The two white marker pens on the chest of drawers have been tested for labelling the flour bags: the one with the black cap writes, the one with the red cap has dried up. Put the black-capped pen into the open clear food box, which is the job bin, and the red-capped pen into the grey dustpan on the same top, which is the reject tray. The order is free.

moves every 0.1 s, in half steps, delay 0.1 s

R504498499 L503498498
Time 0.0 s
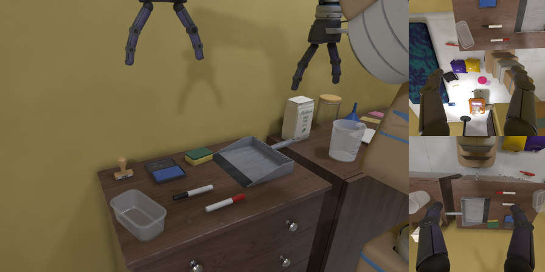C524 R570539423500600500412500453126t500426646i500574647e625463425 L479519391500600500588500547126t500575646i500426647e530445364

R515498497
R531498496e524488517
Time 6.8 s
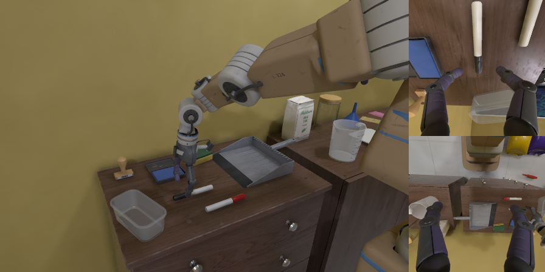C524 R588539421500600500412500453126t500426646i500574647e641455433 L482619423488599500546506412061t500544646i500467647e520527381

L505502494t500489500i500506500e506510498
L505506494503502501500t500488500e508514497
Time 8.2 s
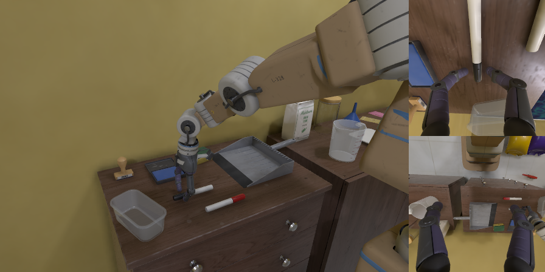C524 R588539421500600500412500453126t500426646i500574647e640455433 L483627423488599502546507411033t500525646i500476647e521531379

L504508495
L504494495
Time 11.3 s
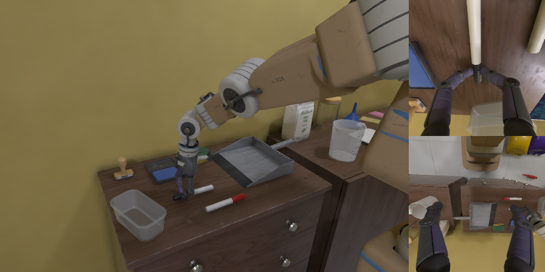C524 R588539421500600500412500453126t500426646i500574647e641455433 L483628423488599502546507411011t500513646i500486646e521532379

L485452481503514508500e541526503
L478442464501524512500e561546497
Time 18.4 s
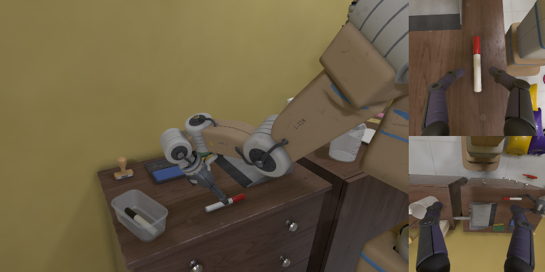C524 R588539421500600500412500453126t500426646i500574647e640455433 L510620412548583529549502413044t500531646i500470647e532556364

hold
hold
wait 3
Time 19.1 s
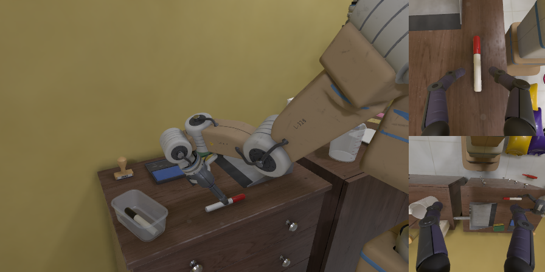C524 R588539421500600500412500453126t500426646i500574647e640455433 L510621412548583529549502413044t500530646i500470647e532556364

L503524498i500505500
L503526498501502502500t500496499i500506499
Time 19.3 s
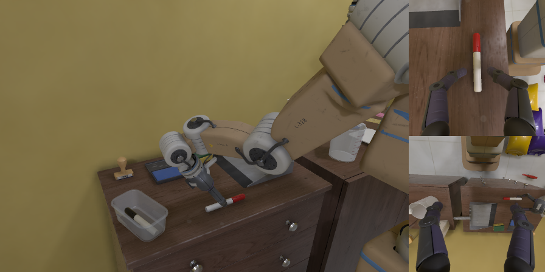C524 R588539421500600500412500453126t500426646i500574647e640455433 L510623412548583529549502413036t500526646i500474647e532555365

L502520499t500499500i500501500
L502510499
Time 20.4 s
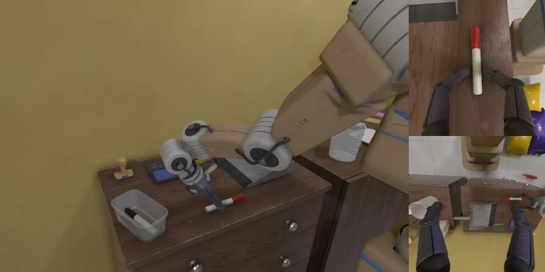C524 R588539421500600500412500453126t500426646i500574647e640455433 L510628412548583529549503413023t500520646i500480646e532554366

Lt500495500
Lt500495500i500505500
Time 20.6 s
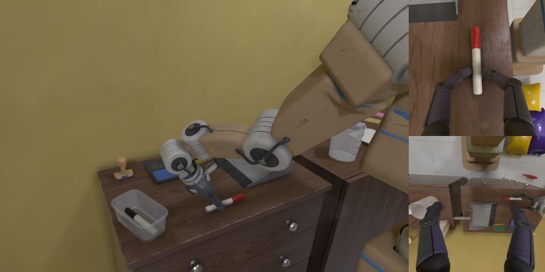C524 R588539421500600500412500453126t500426646i500574647e640455433 L510628412548583529549503413017t500516646i500483646e532554366

Lt500495500i500505500
Lt500499500i500501500
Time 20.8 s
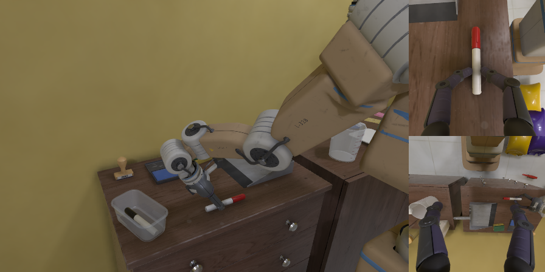C524 R588539421500600500412500453126t500426646i500574647e640455433 L510628412548583529549503413013t500514646i500485647e532554366

Lt500494497i500509496
Lt500488494i500518491
Lt500484492i500523488
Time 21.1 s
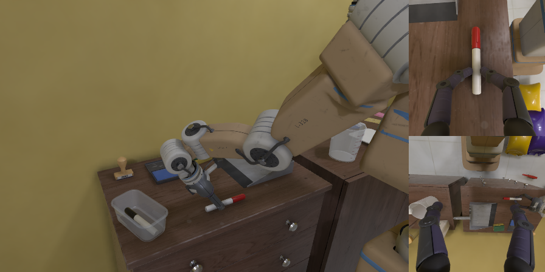C524 R588539421500600500412500453126t500426646i500574647e640455433 L510628412548583529549502413011t500513646i500486646e532554366

Li500522489
Li500522490
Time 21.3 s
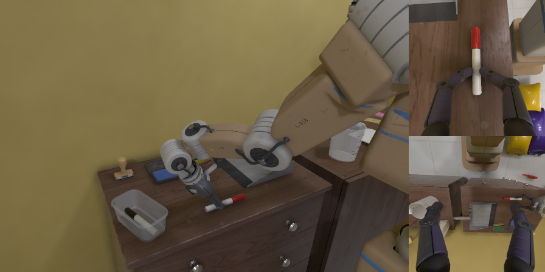C524 R588539421500600500412500453126t500426646i500574647e640455433 L510628412548583529549503413009t500512645i500487646e532554366

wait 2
Le488486511
Le476474519
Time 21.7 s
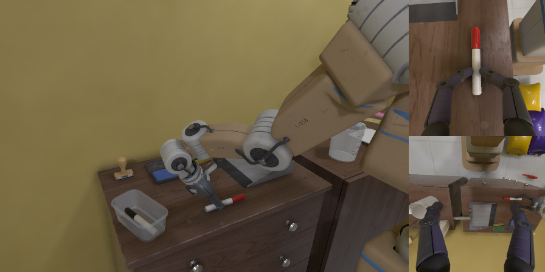C524 R588539421500600500412500453126t500426646i500574647e640455433 L510628412548583529549503413009t500512645i500487646e532554366

Le467466523
Le466464521
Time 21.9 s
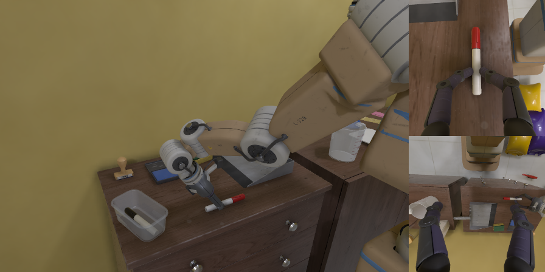C524 R588539421500600500412500453126t500426646i500574647e640455433 L510628412548583529549503413009t500512645i500487646e530552368

Le465462519
Le464464515
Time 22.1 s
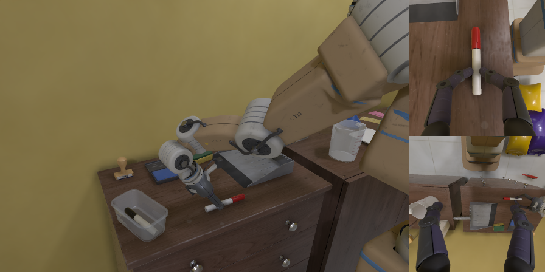C524 R588539421500600500412500453126t500426646i500574647e640455433 L509628412548583529549503413009t500512645i500487646e527549370

L502496496e465468509
Le465470505
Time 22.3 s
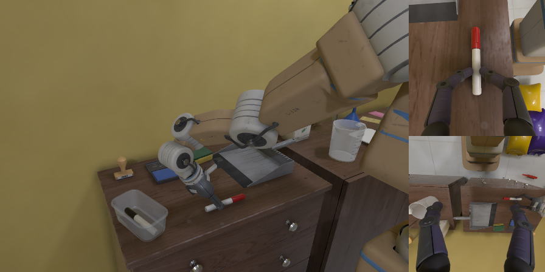C524 R588539421500600500412500453126t500426646i500574647e640455433 L509628412548583529549503413009t500512645i500487646e523545372

Le465472502
Le466476497
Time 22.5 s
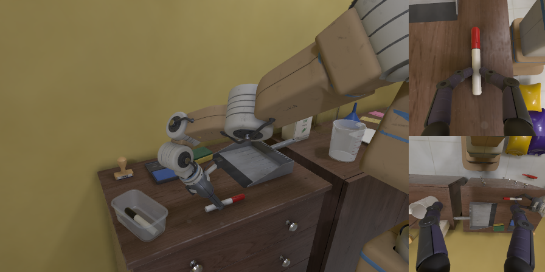C524 R588539421500600500412500453126t500426646i500574647e641455433 L509628412548583529549503413009t500512645i500487646e520542372

L503496498e469480494
L503494498e471482493
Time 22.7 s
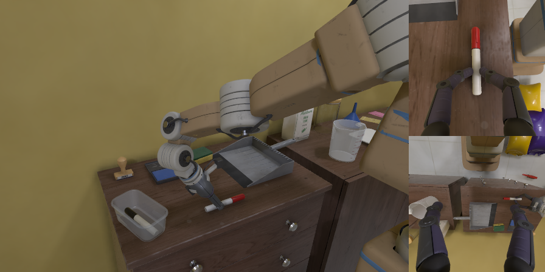C524 R588539421500600500412500453126t500426646i500574647e641455433 L509628412548583529549503413009t500512645i500487646e517540372

L502476499e487480506
L497456499499498503500e495464521
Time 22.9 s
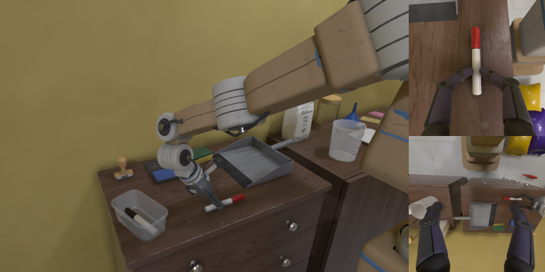C524 R588539421500600500412500453126t500426646i500574647e640455433 L509628412548583529549503413009t500512645i500487646e515538372

L499440498e491436533
L509430496499500498500e488418535
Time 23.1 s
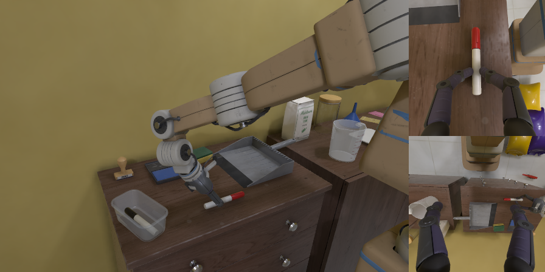C524 R588539421500600500412500453126t500426646i500574647e640455433 L508624412546583530549504413009t500512645i500487646e515535374

L514422495499502496500e493416532
L509412496e495410528
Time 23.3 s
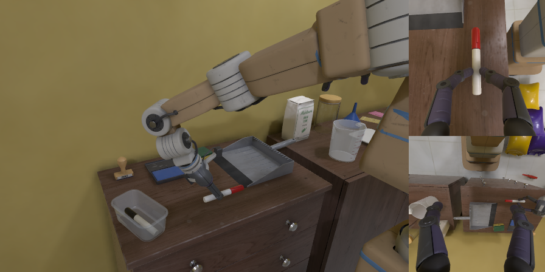C524 R588539421500600500412500453126t500426646i500574647e640455433 L509616412547583530550503413009t500512645i500487646e514522380

L503398498e496400522
L503396498e496400515
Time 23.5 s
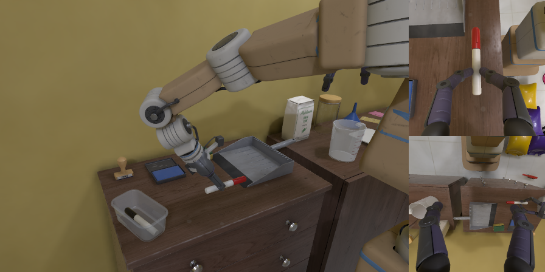C524 R588539421500600500412500453126t500426646i500574647e641455433 L509606412547583530549503413009t500512645i500487646e515511383

L503416498e497422507
L503446498e497452502
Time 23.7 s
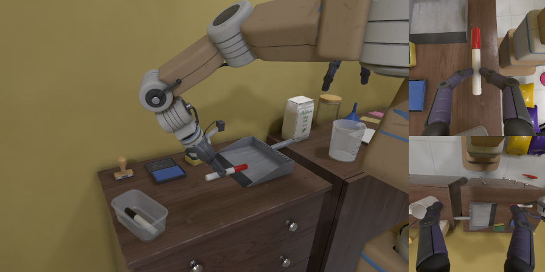C524 R588539421500600500412500453126t500426646i500574647e640455433 L510598412547583530549503413009t500512645i500487646e515506384

L501474497
hold
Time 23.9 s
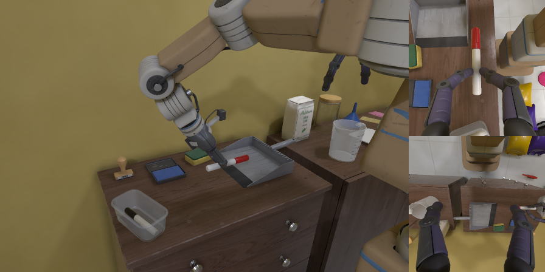C524 R588539421500600500412500453126t500426646i500574647e640455433 L510592412547583530549503413009t500512645i500487646e515500384

L502496499
hold
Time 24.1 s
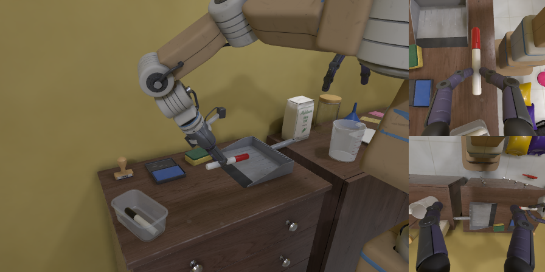C524 R588539421500600500412500453126t500426646i500574647e640455433 L510592412547583529549503413009t500512645i500487646e515499384

L502496499
L497496502
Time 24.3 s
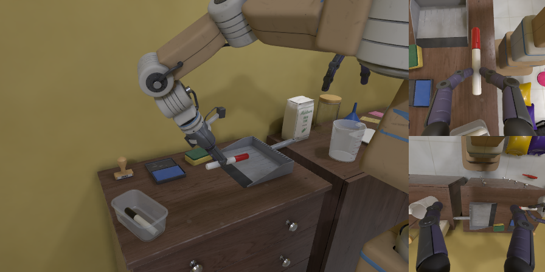C524 R588539421500600500412500453126t500426646i500574647e640455433 L510592412548583529549503413009t500512645i500487646e515499384

L486496505500496500500
L475494510498490501500
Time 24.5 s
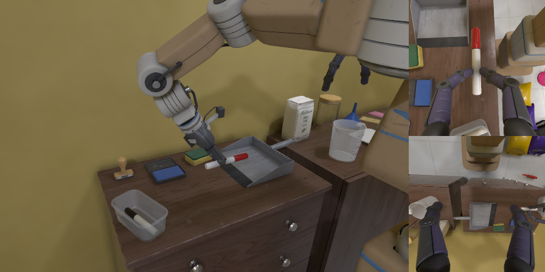C524 R588539421500600500412500453126t500426646i500574647e640455433 L508592412547583530550503413009t500512645i500487646e514499384

L463492513499486503500e480510489
L455488519501482504500e480514492
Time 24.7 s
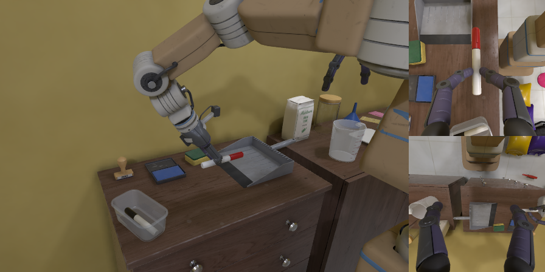C524 R588539421500600500412500453126t500426646i500574647e640455433 L505591414546583531553502415009t500512645i500487646e513499383

L447486525501480504500e475514485
L438482530501476504500e472514480
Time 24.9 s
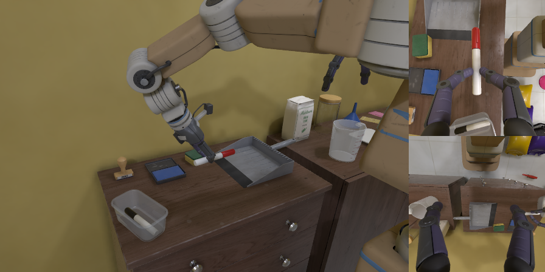C524 R588539421500600500412500453126t500426646i500574647e640455433 L500590416543584534558503419009t500512645i500487646e511501382

L433476534499474506500e471510479
L435472535499472506500e476512480
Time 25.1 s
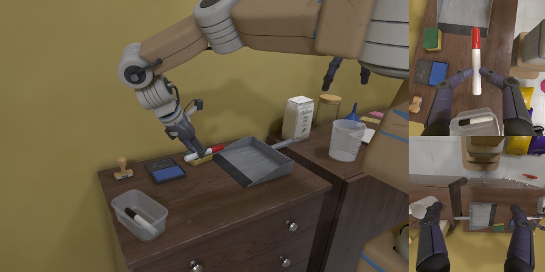C524 R588539421500600500412500453126t500426646i500574647e641455433 L492589420538585537565504424009t500512645i500487646e508502380

L435468540500472507500e475514481
L442462542500472507500e475508481
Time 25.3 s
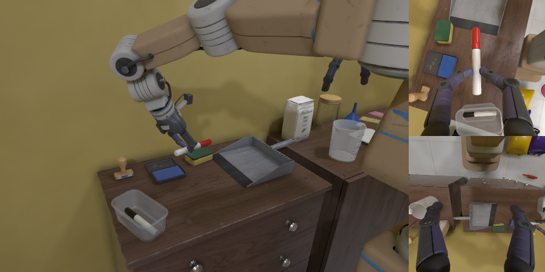C524 R588539421500600500412500453126t500426646i500574647e641455433 L485586424533586540572504431009t500512645i500487646e506503378

L447460546498470508500e475506481
L457460547497470507500e475506478
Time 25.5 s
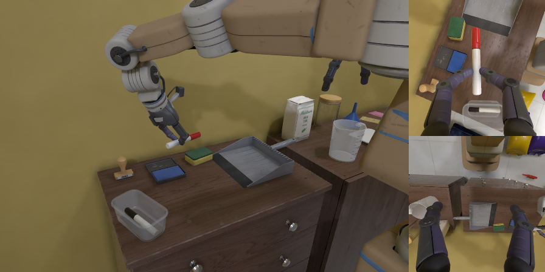C524 R588539421500600500412500453126t500426646i500574647e641455433 L478582429527587542579506438009t500512645i500487646e503503376

L467464544497472507500e474506477
L476470536497476507500e470506474
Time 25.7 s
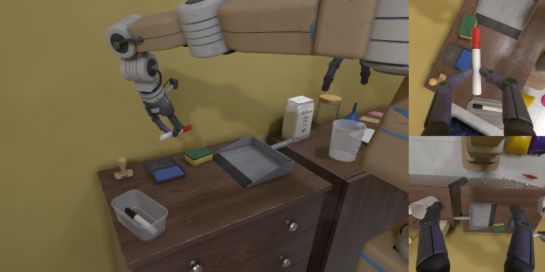C524 R588539421500600500412500453126t500426646i500574647e640455433 L474579434521588543584506447009t500512645i500487646e501503374

L489476527497480507500e479504480
L495486521497480507500e502500503
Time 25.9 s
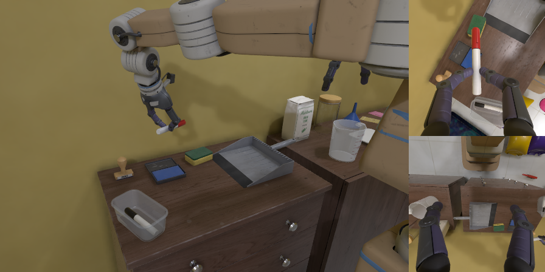C524 R588539421500600500412500453126t500426646i500574647e641455433 L471576438515589543588508453009t500512645i500487646e498504372

L495498518496474508500e527498525
L492508513494470509500e544500540
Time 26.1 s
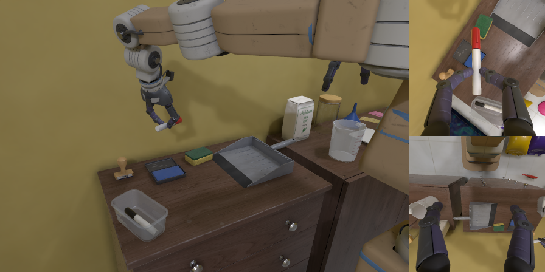C524 R588539421500600500412500453126t500426646i500574647e641455433 L469576440510590543591509460009t500512645i500487646e498504371

Re497500499 L492516506492470510500e563520549
L491520501492474510500e553530539
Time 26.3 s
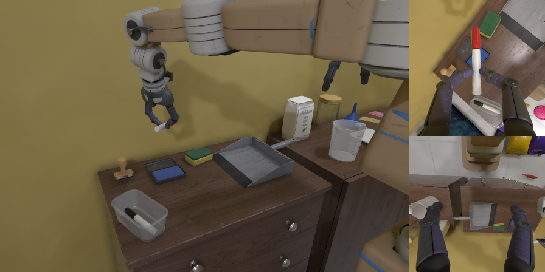C524 R588539421500600500412500453126t500426646i500574647e641455433 L467577442503591541595511470009t500512645i500487646e502503376

L497520502491478508500e540536523
L501518504491482508500e529532514
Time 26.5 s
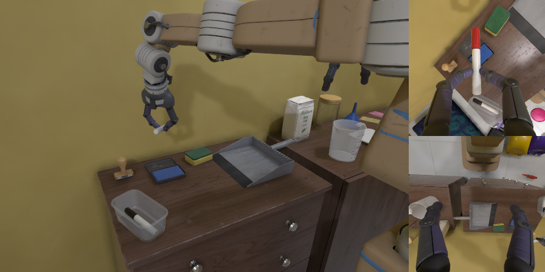C524 R588539421500600500412500453126t500426646i500574647e641455433 L466580442497592538597513478009t500512645i500487646e508506380

L512518506490486507500e526528513
L521516510491490508500e531528513
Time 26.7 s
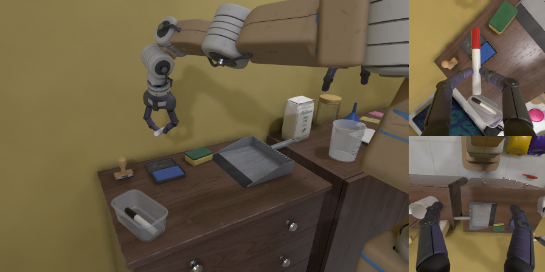C524 R588539421500600500412500453126t500426646i500574647e641455433 L466582443492593535598514483009t500512645i500487646e512509382

L532516512493492507500e535530512
L538514513495494506500e537532511
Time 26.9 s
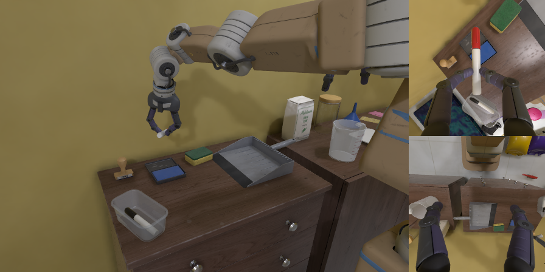C524 R588539421500600500412500453126t500426646i500574647e641455433 L468585444489594531598516486009t500512645i500487646e515512383

L542514512493496505500e535534508
L543516509493498505500e533532506
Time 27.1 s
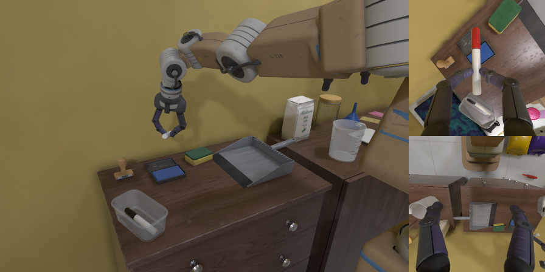C524 R588539421500600500412500453126t500426646i500574647e641455433 L472586446487595529598517488009t500512645i500487646e519516385

L541514506495498503500e528532502
L537512504496500505500e526526502
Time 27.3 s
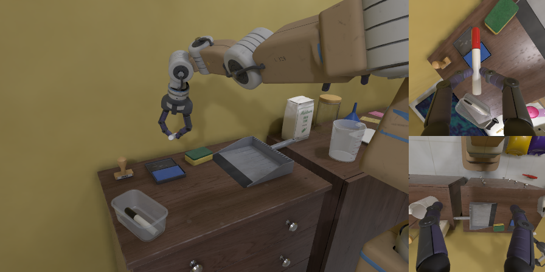C524 R588539421500600500412500453126t500426646i500574647e641455433 L476589447486595526598518488009t500512645i500487646e523519385

L533510502e520520501
L524506500498500501500e512512499
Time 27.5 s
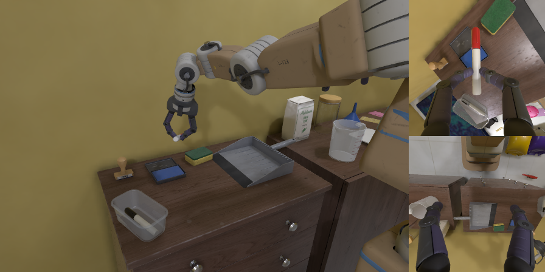C524 R588539421500600500412500453126t500426646i500574647e641455433 L479590448484595525597520487009t500512645i500487646e526523386

L518502498e504506499
Le500502500
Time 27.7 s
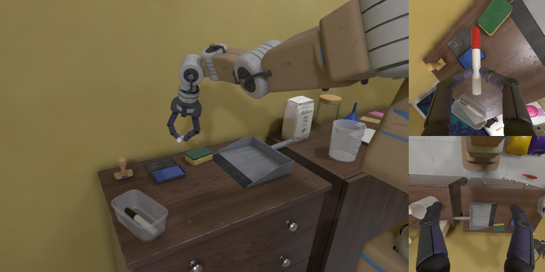C524 R588539421500600500412500453126t500426646i500574647e641455433 L481591449484596525597519487009t500512645i500487646e528524386

hold
hold
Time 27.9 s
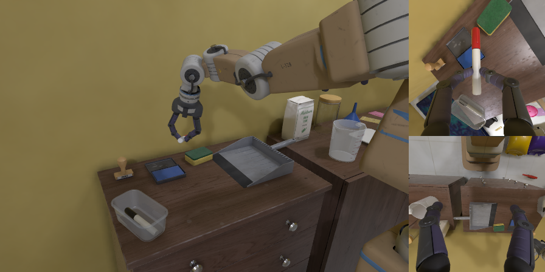C524 R588539421500600500412500453126t500426646i500574647e641455433 L482591449484596525597519487009t500512645i500487646e529525386

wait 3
L503496493
hold
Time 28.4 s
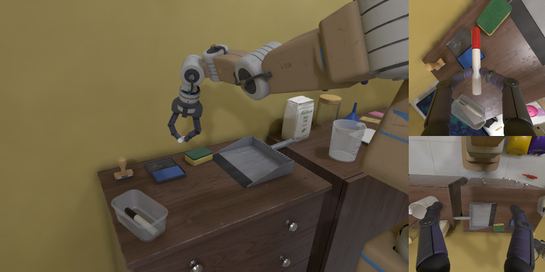C524 R588539421500600500412500453126t500426646i500574647e641455433 L482591449484596525597519487009t500512645i500487646e529525386

hold
hold
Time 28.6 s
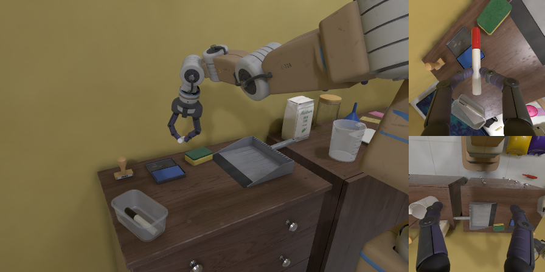C524 R588539421500600500412500453126t500426646i500574647e641455433 L482591448484596525597519487009t500512645i500487646e529526385

hold
Le499520491
L502494496e496540481
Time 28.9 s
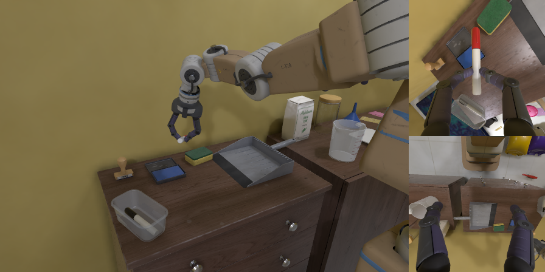C524 R588539421500600500412500453126t500426646i500574647e641455433 L482591448484596525597519487009t500512645i500487646e529526385

Le492548474
Le488544472
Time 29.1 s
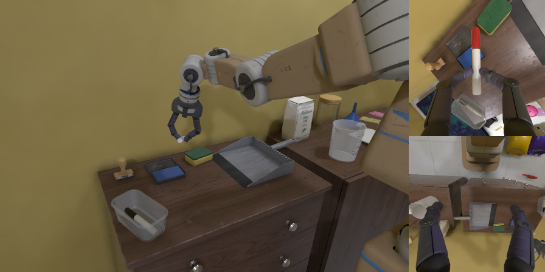C524 R588539421500600500412500453126t500426646i500574647e641455433 L481591448484596525597519488009t500512645i500487646e529530384

Le485538471
Le483530473
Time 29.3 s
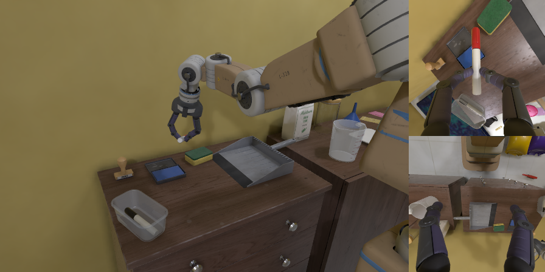C524 R588539421500600500412500453126t500426646i500574647e641455433 L482591448484596524597519487009t500512645i500487646e527537379

Le481524476
L503496498e482518481
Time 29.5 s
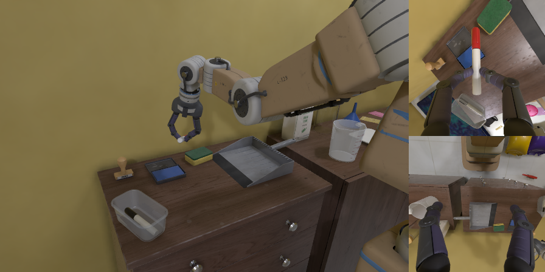C524 R588539421500600500412500453126t500426646i500574647e641455433 L482591448484596524597520487009t500512645i500487646e526539378

Le481510484
Le481504486
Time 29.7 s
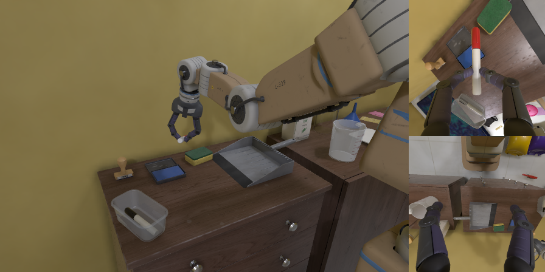C524 R588539421500600500412500453126t500426646i500574647e641455433 L482591448484596524597520487009t500512645i500487646e524541375

Le479498490
Le477490494
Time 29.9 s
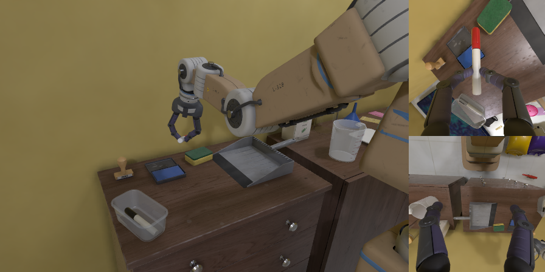C524 R588539421500600500412500453126t500426646i500574647e641455433 L482591448484596524597520488009t500512645i500487646e522542373

L510498500
L531508506503500498500e500500500
